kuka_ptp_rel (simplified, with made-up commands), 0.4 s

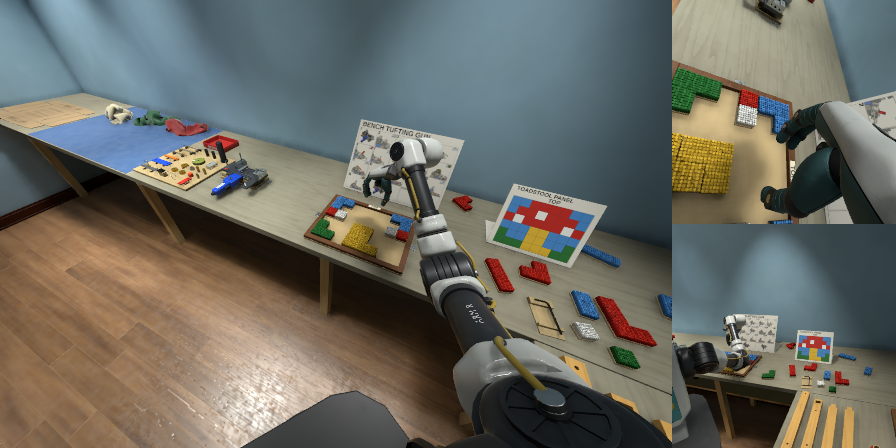R joints 50 36 78 46 -90 -21, 606 -445 150, 0 1 -100, 96 30 0, 51, tips 15 14 125, 23 79 125, 6 80 125, -10 41 66, -21 40 59. Torso joints 258. Base. Head -26 38. Camera 124 -42 600, 64 -34 -69, -43 -90 5

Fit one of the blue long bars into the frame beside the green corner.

PTP_REL {A1 2.32, A2 0.00, A3 -0.52, A4 -4.09, A5 -0.72, A6 5.67}
GRIP(48.1)
SET_thumb({thumb_x 0.0, thumb_y -3.1, thumb_z 0.1})
SET_index({index_x 0.0, index_y 1.2, index_z 0.0})
SET_middle({middle_x 0.0, middle_y 0.1, middle_z 0.1})
SET_little({little_x -0.3, little_y -0.1, little_z 1.3})
